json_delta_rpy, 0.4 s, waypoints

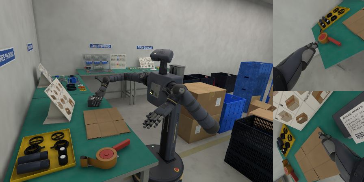R 523 -270 135, 29 93 -24, 47 -36 -81, 30, tips 56 104 74, 26 144 97, 5 153 102, -17 145 97, -40 123 85. L 390 409 189, 0 0 -100, -100 0 0, 30, tips 56 -104 74, 26 -144 97, 5 -153 102, -18 -145 97, -40 -123 85. Base. Camera 909 998 625, -49 -81 -30, -86 51 5

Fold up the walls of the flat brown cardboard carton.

{"right": {"position": {"x": -14.8, "y": 1.1, "z": -2.4}, "rotation": {"roll": 5.7, "pitch": 9.8, "yaw": -3.4}, "index": {"index_x": 0.0, "index_y": 0.3, "index_z": 0.2}, "middle": {"middle_x": 0.2, "middle_y": -0.6, "middle_z": 0.7}, "ring": {"ring_x": 0.0, "ring_y": -0.5, "ring_z": 0.7}}, "left": {"position": {"x": 0.1, "y": 0.2, "z": -0.2}, "thumb": {"thumb_x": 0.1, "thumb_y": 0.1, "thumb_z": 0.0}, "index": {"index_x": -0.1, "index_y": -0.3, "index_z": 0.2}, "middle": {"middle_x": -0.4, "middle_y": 0.3, "middle_z": 0.1}, "ring": {"ring_x": 0.1, "ring_y": 0.6, "ring_z": 0.7}, "little": {"little_x": -0.1, "little_y": 0.0, "little_z": 0.0}}}
